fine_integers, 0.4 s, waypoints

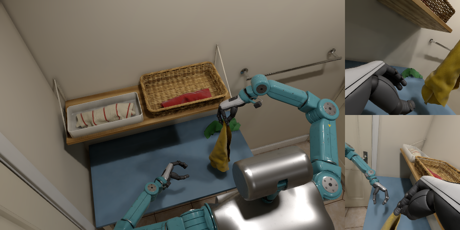R 425 -24 457, -36 22 -91, 52 86 0, 0, tips 9 48 122, 19 33 118, 2 54 128. L 386 167 181, -9 -90 -43, -99 10 0, 37, tips 15 -21 124, 21 -73 125, 4 -73 125. Base. Camera -164 346 1386, 60 -14 -79, -27 -96 -3
42503,-2401,45737,-7261,-26157,-1605,0,862,4764,12184,1919,3346,11814,232,5408,12832,38550,16716,18127,14302,-15911,9086,3670,1518,-2117,12426,2085,-7282,12523,439,-7292,12520,0,0,0

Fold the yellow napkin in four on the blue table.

43392,-1509,45726,-11078,-24950,-2469,0,2029,7908,10341,1800,2336,11175,575,3482,11694,38542,16736,18134,14305,-15914,9086,3655,1504,-2093,12407,2085,-7331,12522,439,-7337,12526,49,1,-1
